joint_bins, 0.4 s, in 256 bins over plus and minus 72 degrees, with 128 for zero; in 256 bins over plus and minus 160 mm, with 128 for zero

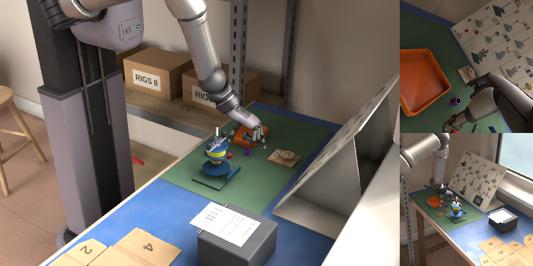R joints 114 -10 25 105 33 35 -36, 462 48 34, 0 -1 -100, 97 25 0, 58, tips 12 -9 104, 14 85 105, 5 37 65, -8 34 55. Torso joints 743. Base. Camera 931 -831 652, -50 70 -51, 82 57 -1

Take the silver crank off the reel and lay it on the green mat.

130 133 128 131 123 127 129 169 128 135 128 127 122 129 128 129 126 128 128 128 128 128 128 128
